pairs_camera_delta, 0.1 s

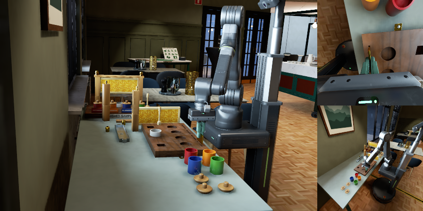R 188 134 1429, -4 98 22, -98 0 -20, 4. Base. Camera 503, 4 -98 -22

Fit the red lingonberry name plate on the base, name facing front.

position x=+1 y=+2 z=+0 rotation rx=+3.0 ry=+0.0 rz=+0.6 grip=-4 | base forward=+0 left=+0 turn_left=+0.0
